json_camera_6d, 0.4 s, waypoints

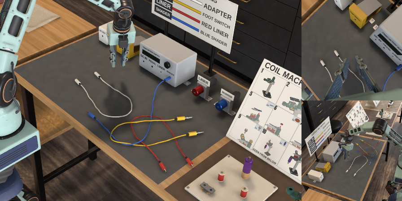R -126 -153 1925, -11 60 79, 96 -13 24, 26. Base. Camera 1175, 5 -78 -62
{"arm": {"position": [-0.126, -0.153, 1.925], "rotation": [-0.251, -0.788, 0.562, 0.961, -0.135, 0.241], "gripper": 0.026}, "base": [0.000, 0.000, 0.000]}

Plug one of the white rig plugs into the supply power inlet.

{"arm": {"position": [-0.207, -0.145, 1.957], "rotation": [-0.565, -0.702, 0.434, 0.801, -0.339, 0.493], "gripper": 0.026}, "base": [0.000, 0.000, 0.000]}
